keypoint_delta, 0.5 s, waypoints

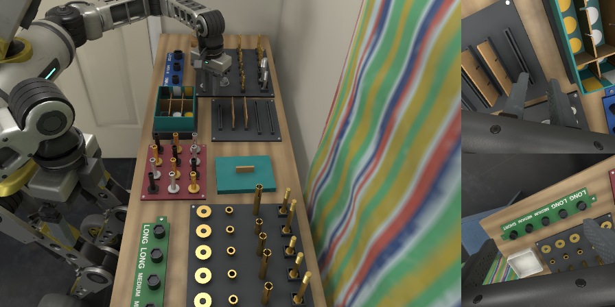R -221 507 352, 0 100 0, 17 0 99, 110. L -35 670 906, 0 100 0, -84 0 54, 25. Base. Camera 777, 3 72 69, 100 -4 0

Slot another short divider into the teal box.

R500500500 L564500491485501475516500524 B500500500
